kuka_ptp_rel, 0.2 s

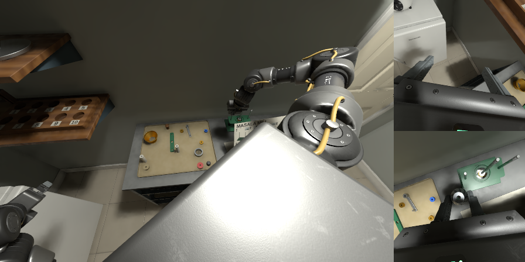R joints 88 84 -117 108 -51 -28 -31, 403 -602 214, 29 -24 -93, -65 -76 0, 35. L joints 12 1 11 135 -27 -102 29, 513 323 338, 69 21 -69, 29 -96 0, 110. Torso joints 945. Base. Head -41 54. Camera 106 -48 811, 45 -38 -81, -65 -76 0

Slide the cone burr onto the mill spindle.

R: PTP_REL {A1 1.84, A2 4.73, A3 3.03, A4 -3.07, A5 -3.25, A6 3.87, A7 -3.72}
R: GRIP(23.5)
L: PTP_REL {A1 0.03, A2 0.03, A3 -0.02, A4 -0.08, A5 -0.04, A6 0.02, A7 0.07}
